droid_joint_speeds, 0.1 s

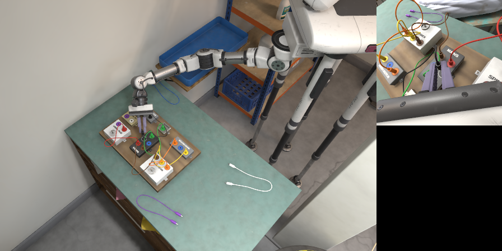R joints 23 71 -72 58 -70 72 -68, 890 223 113, -3 77 -64, 100 4 1, 10. Torso joints 686. Base. Camera 741 1018 1385, -5 -54 -84, -100 5 2

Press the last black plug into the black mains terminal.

[-0.03, -0.09, 0.01, -0.11, 0.02, -0.02, -0.17, 1.00, -0.001, 0.000, 0.000, 0.00]
